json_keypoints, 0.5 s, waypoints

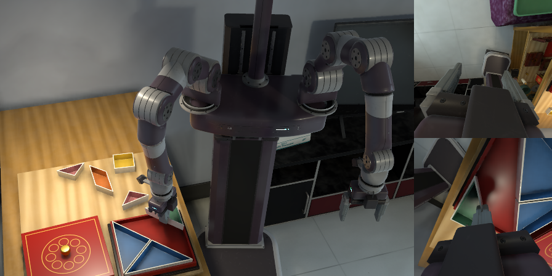R 274 -299 75, -6 4 -100, 87 -49 -8, 2. L 418 276 260, 0 0 -100, 0 -100 0, 94. Base. Camera 1481 -241 1485, -75 4 -66, 2 100 4
{"right": {"points": [282.1, -304.0, 194.9, 264.8, -293.6, 76.1, 284.2, -304.7, 74.4]}, "left": {"points": [418.4, 276.3, 380.4, 418.1, 219.2, 260.4, 418.2, 333.2, 260.4]}, "base": [0.0, 0.0, 0.000]}

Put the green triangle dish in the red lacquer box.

{"right": {"points": [278.5, -301.8, 166.7, 262.3, -292.1, 47.8, 279.6, -302.0, 46.3]}, "left": {"points": [418.2, 276.2, 380.5, 418.0, 219.1, 260.5, 418.1, 333.1, 260.4]}}
